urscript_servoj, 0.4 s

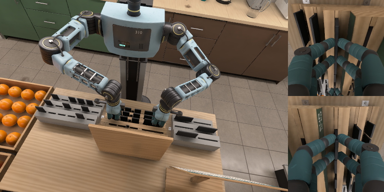R joints 95 22 -103 93 95 -79 -107, 462 -38 990, -1 0 -100, -100 5 1, 0, tips 19 -7 131, 19 10 131, -19 8 131, -19 -8 131. L joints 62 46 -59 103 -103 98 48, 476 181 1005, 0 -12 -99, 100 -5 0, 1, tips 19 9 130, 19 -8 130, -19 -8 131, -19 8 131. Torso joints 763. Base. Camera 858 76 1754, -58 3 -82, -8 99 9
servoj([1.6633, 0.3779, -1.7971, 1.6231, 1.6594, -1.3740, -1.8702]) # right
rq_move(254) # right
set_thumb([0.019, -0.007, 0.131]) # right
set_index([0.019, 0.010, 0.131]) # right
set_middle([-0.019, 0.008, 0.131]) # right
set_ring([-0.019, -0.008, 0.131]) # right
servoj([1.0768, 0.8029, -1.0368, 1.7962, -1.7910, 1.7072, 0.8341]) # left
rq_move(254) # left
set_thumb([0.019, 0.009, 0.130]) # left
set_index([0.019, -0.008, 0.130]) # left
set_middle([-0.019, -0.008, 0.131]) # left
set_ring([-0.019, 0.008, 0.131]) # left
set_torso([0.763])
set_base([0.000, 0.000, 0.0000])

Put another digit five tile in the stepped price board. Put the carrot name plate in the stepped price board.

servoj([1.6589, 0.3771, -1.7995, 1.6218, 1.6551, -1.3704, -1.8697]) # right
rq_move(255) # right
set_thumb([0.019, 0.004, 0.125]) # right
set_index([0.019, -0.010, 0.121]) # right
set_middle([-0.019, -0.010, 0.121]) # right
set_ring([-0.019, 0.010, 0.121]) # right
servoj([1.0755, 0.7808, -1.0678, 1.7935, -1.8345, 1.7099, 0.8521]) # left
set_thumb([0.019, 0.000, 0.126]) # left
set_index([0.019, 0.008, 0.122]) # left
set_middle([-0.019, 0.011, 0.121]) # left
set_ring([-0.019, -0.011, 0.121]) # left
set_base([0.000, 0.000, -0.0001])
